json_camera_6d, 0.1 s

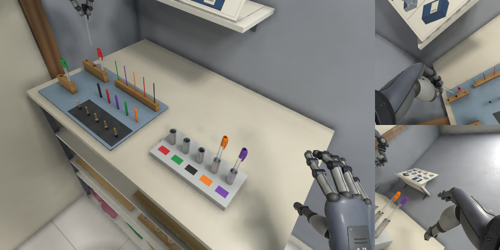R 228 112 432, -10 -37 92, 4 -93 -37, 96, tips 15 -12 123, 21 106 124, 4 106 125, -13 107 122, -28 104 102. L -324 -358 702, -7 68 73, -59 56 -58, 3, tips 15 -37 124, 24 -55 126, 6 -55 125, -10 -41 61, -21 -40 55. Base. Camera 553, 8 -68 -72
{"right": {"position": [0.228, 0.112, 0.432], "rotation": [-0.994, -0.004, -0.108, 0.043, -0.929, -0.367], "gripper": 0.096, "thumb": [0.015, -0.012, 0.123], "index": [0.021, 0.106, 0.124], "middle": [0.004, 0.106, 0.125], "ring": [-0.013, 0.107, 0.122], "little": [-0.028, 0.104, 0.102]}, "left": {"position": [-0.324, -0.358, 0.702], "rotation": [0.807, 0.471, -0.358, -0.587, 0.561, -0.584], "gripper": 0.003, "thumb": [0.015, -0.037, 0.124], "index": [0.024, -0.055, 0.126], "middle": [0.006, -0.055, 0.125], "ring": [-0.010, -0.041, 0.061], "little": [-0.021, -0.040, 0.055]}, "base": [0.000, 0.000, 0.000]}

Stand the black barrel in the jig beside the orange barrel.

{"right": {"position": [0.228, 0.112, 0.432], "rotation": [-0.994, -0.004, -0.108, 0.043, -0.930, -0.366], "gripper": 0.096, "thumb": [0.015, -0.012, 0.123], "index": [0.021, 0.106, 0.124], "middle": [0.004, 0.106, 0.125], "ring": [-0.013, 0.107, 0.122], "little": [-0.028, 0.104, 0.102]}, "left": {"position": [-0.289, -0.339, 0.674], "rotation": [0.758, 0.513, -0.403, -0.648, 0.522, -0.554], "gripper": 0.000, "thumb": [0.015, -0.040, 0.123], "index": [0.023, -0.053, 0.125], "middle": [0.006, -0.054, 0.125], "ring": [-0.010, -0.041, 0.061], "little": [-0.021, -0.040, 0.055]}, "base": [0.000, 0.000, 0.000]}
